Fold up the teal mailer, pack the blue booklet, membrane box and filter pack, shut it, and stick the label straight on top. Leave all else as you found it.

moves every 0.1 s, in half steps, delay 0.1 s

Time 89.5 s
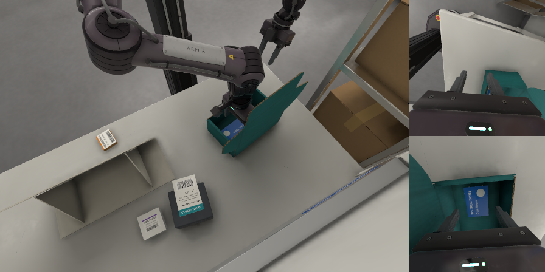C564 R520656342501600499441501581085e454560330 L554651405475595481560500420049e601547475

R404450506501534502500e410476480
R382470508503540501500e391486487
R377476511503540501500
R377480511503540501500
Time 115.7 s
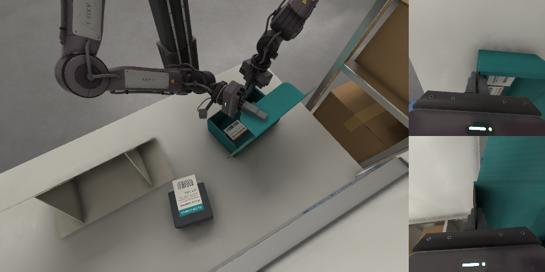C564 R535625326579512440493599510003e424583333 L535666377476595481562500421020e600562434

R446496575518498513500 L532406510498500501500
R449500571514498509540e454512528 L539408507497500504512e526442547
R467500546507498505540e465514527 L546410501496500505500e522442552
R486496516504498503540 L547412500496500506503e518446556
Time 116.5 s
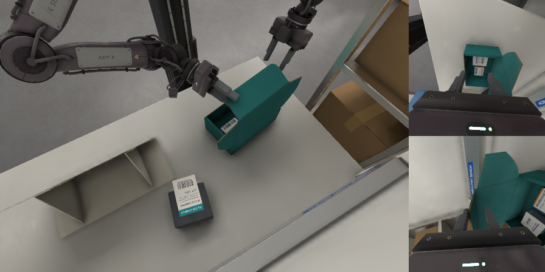C564 R513620333579535450478593529048e398564336 L556628376469592476562500421052e608541457

R459492460533490517500 L550478454501500506500
R487504466539492518500 L550498449501500506500
R501510466540494522500 L551506447501500506504
R500514462541494524500 L552508444501500506500e493496452
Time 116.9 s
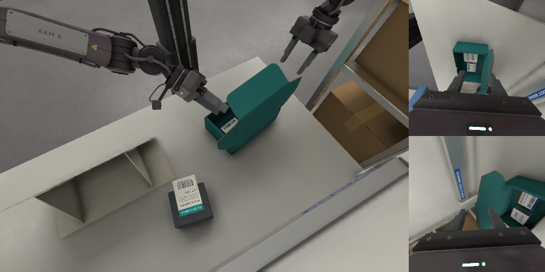C564 R508621323574559469462575554053e387546342 L568626364464590477562505421060e607540451

R497514459544494525504 L553506441501500506500
R495514460549494529500 L536502461502500504500
R496514457552494532500 L511500487
R499510458554494531500
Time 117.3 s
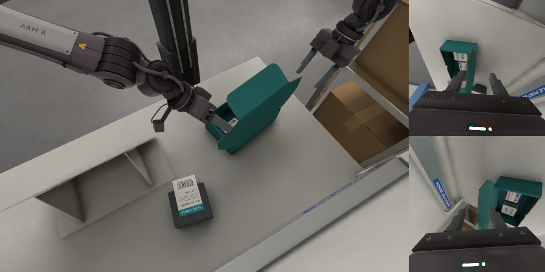C564 R507624313560580499447541574057e394546335 L574627356462590478561507421060e606540443

R500508460556494530503
R500508462553492529500e607508436
R501508463550492528500e622496440
R502502470538496521500e604490458
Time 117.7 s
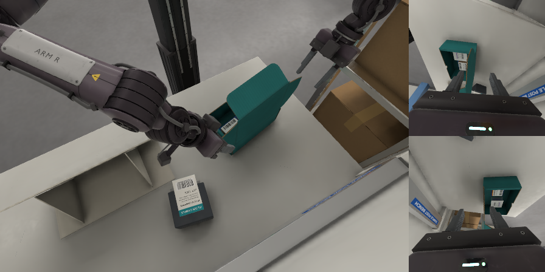C564 R507626304544584531439502579060e415548322 L574627356462590478561507421060e606540443

R502500490517498511500
R497500504
hold
hold
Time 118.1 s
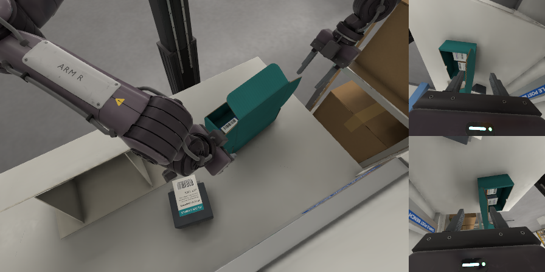C564 R507626303539584538439493579060e421547320 L574627357462590478561507421060e606540444

hold
R503502501
R504502498 L504502500
R502502499 L504502503
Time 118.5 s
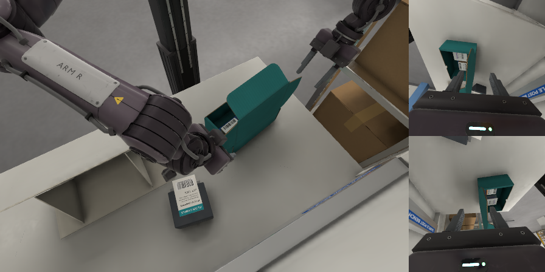C564 R508626302539584538439493579060e422547320 L575627356462590478561507421060e606540443

hold
hold
hold
hold
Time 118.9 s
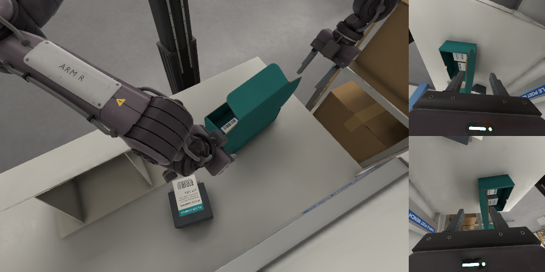C564 R508626302539584538439493579060e422547320 L575627356462590478561507421060e606540444

R497516524495500494494 L489514513494500496494
R496532545488500490485 L475530522487500493485
R497538551488500490500 L472538524488500490500
R503538546491500491470 L476538519491500491470
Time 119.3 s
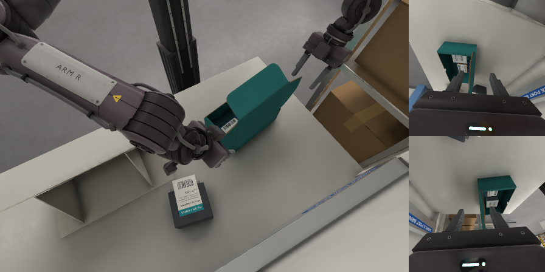C564 R507632309544584533438502579050e414550323 L571633359466590472561499421049e607543448

R516548535495500496500 L487546509
R525550523497500499464 L495550498497500499466
R519532511 L498534496
hold
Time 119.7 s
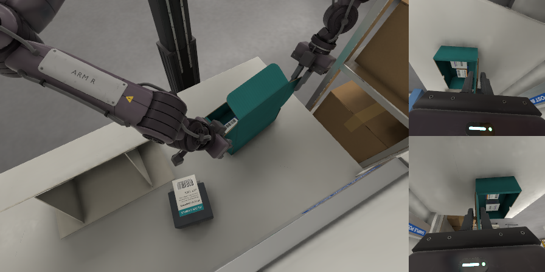C564 R511642314545584531438504579003e416554323 L569642360468590470561496421003e606548448

R497498504500500500500
R497498504500504500500 L497496504500494500500
R510498497501524497500 L500498496498474501500e501500506
R521500489499546494500 L502500486496454500500
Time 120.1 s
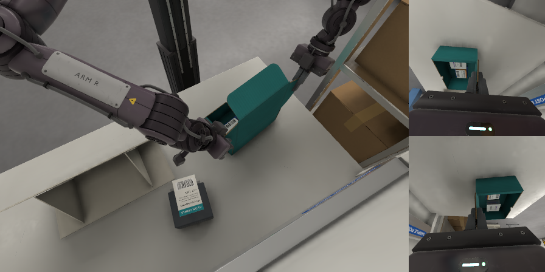C564 R512642314548584527445504583002e415554324 L569642359470590467568496427002e607548449

R529500487498556492500 L502500481494446501500
R532500488498560492500e485510510 L499500480494442501500
R535500489500560491500e494508505 L499500480492442502500
R533502490500556491500 L501500479492444502500
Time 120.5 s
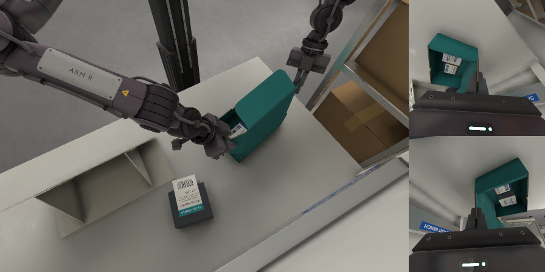C564 R517642309558581502487507599002e409556326 L571642356488588454593493463002e606551452

R535502489500556491500 L501500479492444502500
R536500486500558491500 L501500479492442502500
R539502484500558491500 L500500473492442502500e488520455
R542502481502556490500 L501500468492444502500
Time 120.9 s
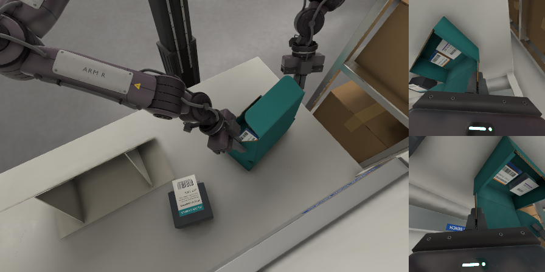C564 R525643306558578476531506595002e413561326 L571643351510585449600493507002e605556446

R542502481502556490500 L503500462490444503500
R541502483502556490500 L503500462490444503500
R540502486501556488500e565538496 L502500465490444503500
R537504485497554490500e569538498 L498500465491444505500
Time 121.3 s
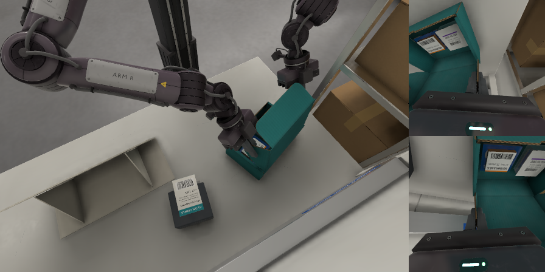C564 R533643302550574456568498574003e423569325 L573644343531583453587496549002e599564434

R521508496488538486500e543526500 L496500466491446505500
R500516513480512479500 L501500470489448501500
R486522521475500477500 L493506486486464494500e459548472
R482528518477498478500 L482512505479486486500e486532507
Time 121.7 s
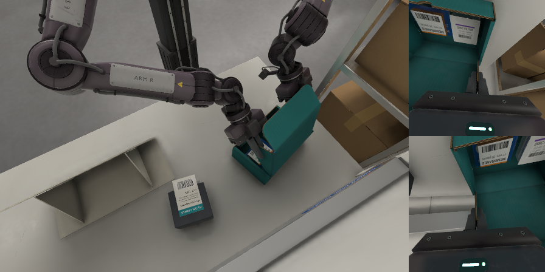C564 R535645302551560438579495561003e427571325 L573644337548577458564502577003e590574424

R485530519477498481500 L483518515479498481500e503506510
R487530518477498482500 L486520516479502481500e504484495
R489532514477496485500 L489520513479502481500e500474478
R488532511477496485500 L489520513480502479500e490476463
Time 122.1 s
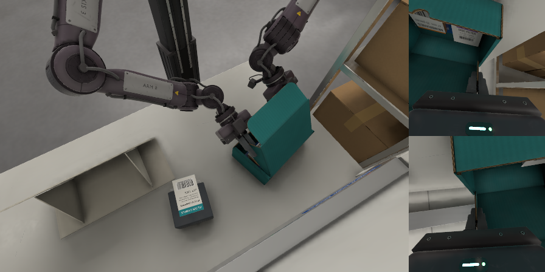C564 R532649305560537429577494563002e435577327 L570649340560559446564505576002e590571422

R488532511477494485500e530556532 L489520513482504478500e478480453
R489530510477494487500e517558538 L491520514482504478500
R491522509486496494500e509536527 L491522514483504480500
Re503512510 L493520513485504480500
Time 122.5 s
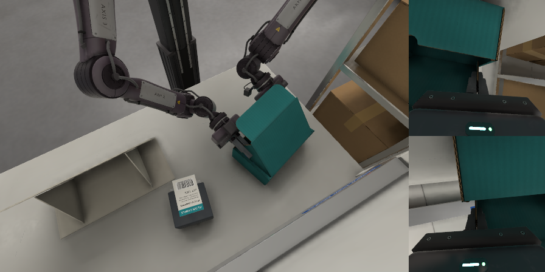C564 R530654306566518427574495567003e439588333 L568654342567538436568504574003e583568411

L497510508490504485500
hold
hold
R501500502501500502523
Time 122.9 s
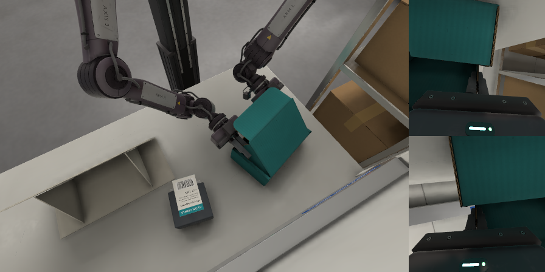C564 R530655306566518427574496567002e439588334 L568655343568532434569503572002e579568408

hold
hold
hold
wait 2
R493496508501500502505
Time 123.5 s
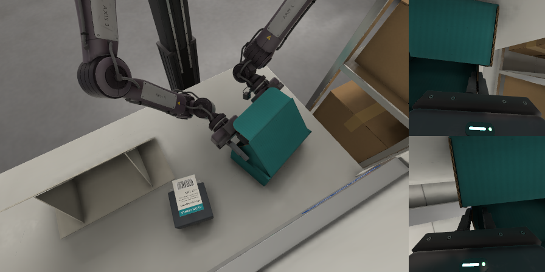C564 R530655306566519427574496567030e439588334 L568655343568531433569503572002e579568408

R465490532496496502500e463504508
R433480554490490507511e425504516
R422470545488478529500e394462496
R425460520486468552511e386406471
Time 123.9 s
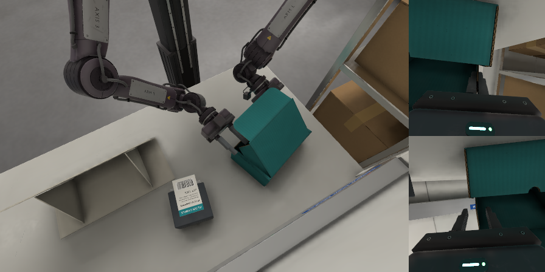C564 R516650314571526434565512575048e424585334 L568655343568531434569503572002e579568408

R427456506486462561500e390370469
R429458503487462563510e393368492
R448456504490462559500
R466454508493462556506
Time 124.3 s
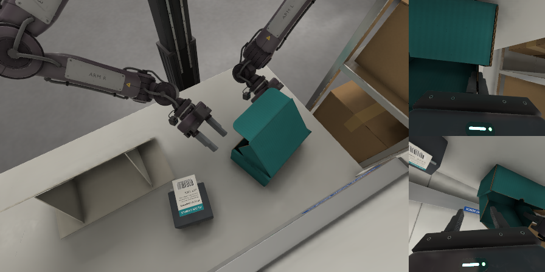C564 R504642314570550449534539585063e400558332 L567655343568531434569503572002e579568408

R490454512496462549500
R514454515500464543500
R525454514503466541507 L502500504498500501500
R527454513504464543500
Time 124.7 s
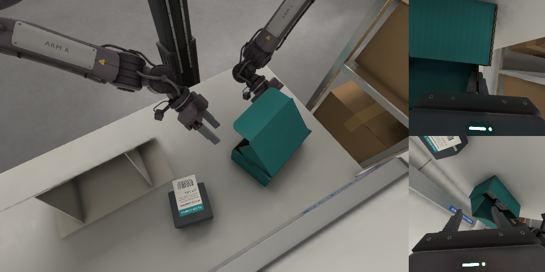C564 R506631318559574469490545589076e394547335 L568655343568531434569503572002e579568408

R529452512503462546500e569472446
R534454514503464546500e601464435
R548466518506466546500
R565486525509470547500
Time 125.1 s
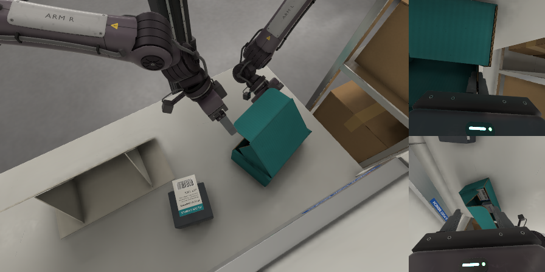C564 R513624320541590484457534583076e414540322 L568655343568531434569503572002e579568408

R584508533509476545503
R596524538512480541500
R597530540514482540500e696496510
R586538537512482537500e681498533 L499498503498500501526
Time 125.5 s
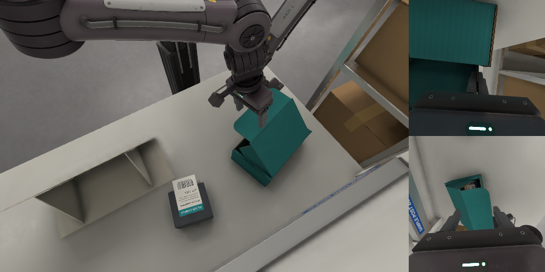C564 R533628327511599498436509576079e456538318 L568656343568531434569503572002e579568408

R562556529507486526500e641506542
R534562518503492514500e590518535
R513536507
R504518503 L481488507500502500514
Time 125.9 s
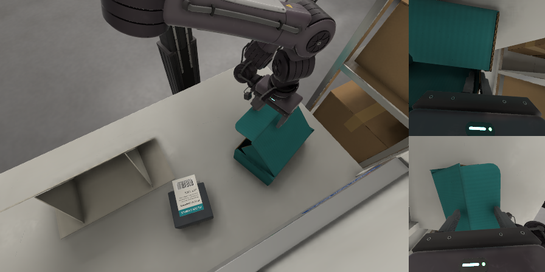C564 R542638331496600503430495571079e477539325 L569656344568530433569503572027e578568407

L454476537506504499500
L438470563514510502495
L452470565530522510500
L481474555547534516500
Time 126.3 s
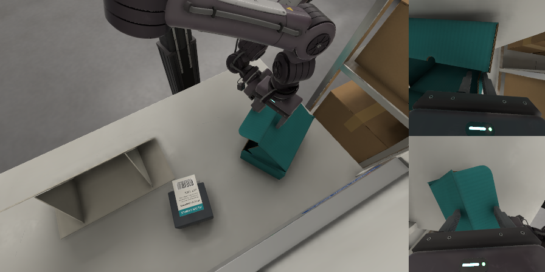C564 R542639331497600503430496571079e477540325 L559651356558543431578494562024e584565410

R501502502 L512484541557548515500
L531490538565558514497e559350544
L536490540569562512500e566378590
L533488533563566508495e563432614
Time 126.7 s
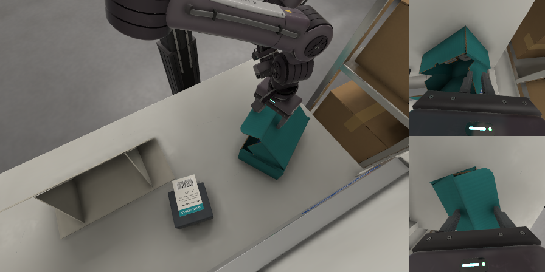C564 R543640331498600502430497571079e477540325 L565649363528575440596483524021e598538422

L537490510547570491500e541478589
L541494483529574474495e522506556
L543498462517578462500e515530537
L542502451510582459497e512540528
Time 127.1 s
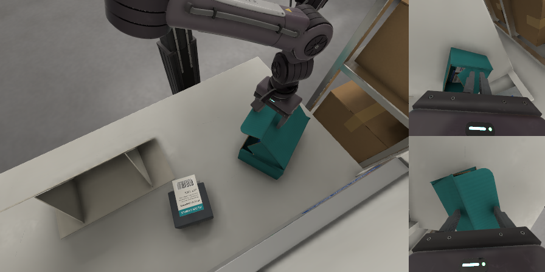C564 R543639331498600502430497572079e476540325 L574648360512586451587467464011e604538437

L543502449506582459500e506538521
L543502449505582457494e504536512
L541508448505582457500e497534495
L537516441504584460500
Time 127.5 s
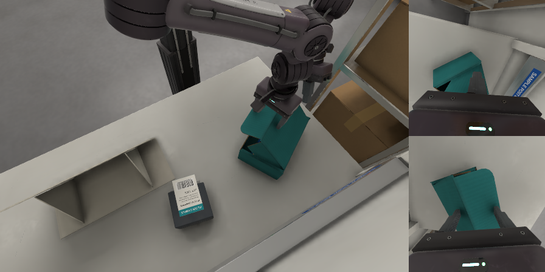C564 R543639331498600502430497572079e476540325 L584650348508585449536450421000e605545440

L531532428501586463500e479522441
L525546417501586466500e469542431
L522556419502586470500e455546417
L514554418503582471500e437544404
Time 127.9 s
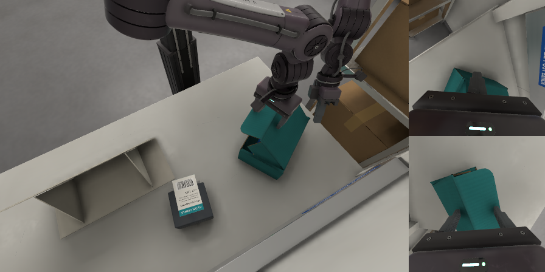C564 R543639331498600502430497572079e476540325 L591660331495586449468451419000e598552425

L495542420502566477500e427550405
L466528425500546482500e423550416
L435512430500522491500e423536429
L412500437
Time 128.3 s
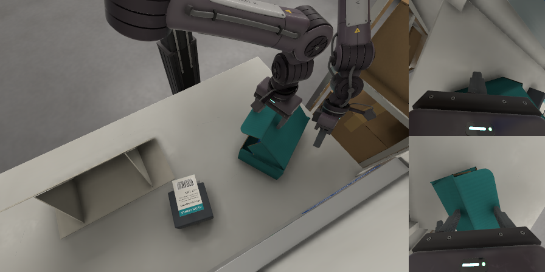C564 R543639331498600502430497572079e476540325 L582667311488588453435457437000e583560408

L402496454499500498500
L410498474
L448498491
L487498500
